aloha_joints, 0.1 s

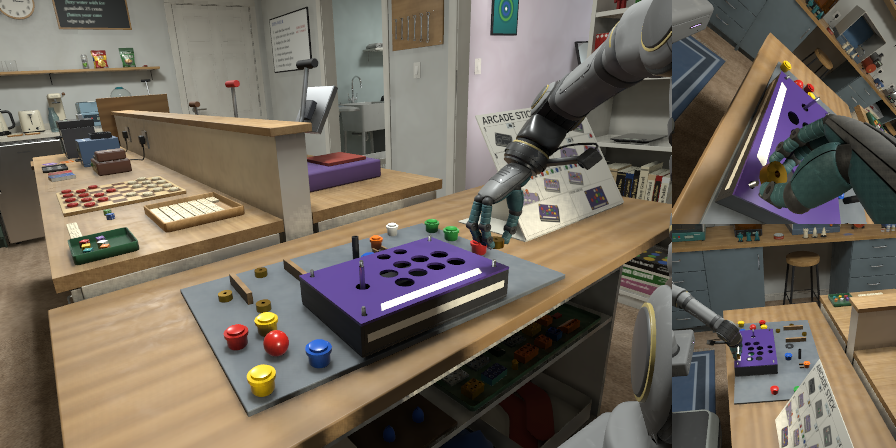R joints 59 30 22 84 23 84 -118, 410 -203 111, 0 0 -100, 27 96 0, 18, tips 13 23 104, 20 54 105, 5 54 105. Torso joints 447. Base. Camera -5 317 358, 82 -47 -31, -51 -86 -6
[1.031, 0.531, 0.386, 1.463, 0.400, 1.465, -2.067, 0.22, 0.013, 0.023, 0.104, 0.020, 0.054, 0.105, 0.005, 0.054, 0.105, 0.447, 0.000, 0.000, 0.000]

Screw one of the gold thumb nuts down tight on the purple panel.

[1.028, 0.534, 0.385, 1.464, 0.397, 1.459, -2.067, 0.04, 0.015, 0.034, 0.102, 0.019, 0.047, 0.103, 0.005, 0.051, 0.104, 0.447, 0.000, 0.000, 0.000]
